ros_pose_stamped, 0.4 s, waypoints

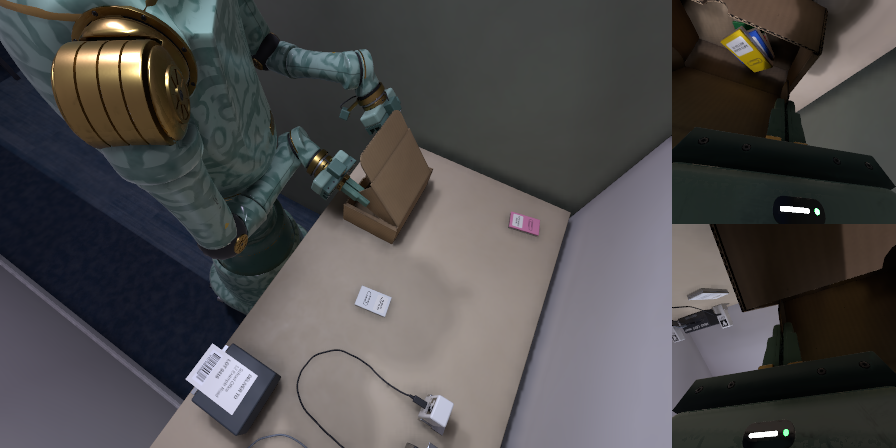R 344 -128 114, 73 -62 -28, 66 75 7, 2. L 452 21 137, 54 -39 -75, 53 85 -6, 2. Base. Camera 227 -551 765, 5 49 -87, 99 -10 1
right_pose: {position: {x: 0.3441, y: -0.1281, z: 0.1140}, orientation: {x: 0.301, y: 0.740, z: -0.188, w: 0.571}}
right_gripper: {position: 0.0022}
left_pose: {position: {x: 0.4523, y: 0.0215, z: 0.1370}, orientation: {x: 0.247, y: 0.901, z: -0.124, w: 0.334}}
left_gripper: {position: 0.0019}
base: {forward: 0.0000, left: 0.0000, turn_left: 0.000}

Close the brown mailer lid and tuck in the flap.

right_pose: {position: {x: 0.3393, y: -0.1259, z: 0.0948}, orientation: {x: 0.288, y: 0.694, z: -0.207, w: 0.627}}
right_gripper: {position: 0.0000}
left_pose: {position: {x: 0.4437, y: 0.0282, z: 0.1210}, orientation: {x: 0.240, y: 0.874, z: -0.152, w: 0.394}}
left_gripper: {position: 0.0000}
